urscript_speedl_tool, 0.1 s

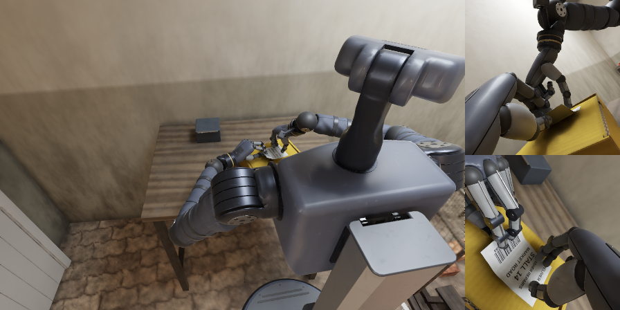R 170 775 856, -1 100 1, -56 -1 83, 30, tips 15 25 124, 23 69 126, 6 69 125, -10 40 66, -22 39 60. L 100 770 821, 77 50 39, -44 87 -24, 0, tips 15 -42 124, 23 -52 125, 5 -53 124, -10 -43 56, -22 -42 51. Base. Camera 873, -3 69 73, 100 4 0

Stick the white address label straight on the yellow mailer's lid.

speedl(in_tool([0.010, 0.002, 0.054, 0.01, 0.00, -0.04]), a=5) # right
rq_move(176) # right
set_thumb([0.000, 0.000, 0.000]) # right
set_index([0.000, 0.000, 0.000]) # right
set_middle([0.000, 0.000, 0.000]) # right
set_ring([0.000, 0.000, 0.000]) # right
set_little([0.000, 0.000, 0.000]) # right
speedl(in_tool([0.000, 0.000, 0.000, 0.00, 0.00, 0.00]), a=5) # left
rq_move(255) # left
set_thumb([0.000, 0.000, 0.000]) # left
set_index([0.000, 0.000, 0.000]) # left
set_middle([0.000, 0.000, 0.000]) # left
set_ring([0.000, 0.000, 0.000]) # left
set_little([0.000, 0.000, 0.000]) # left
set_base([0.000, 0.000, 0.00])
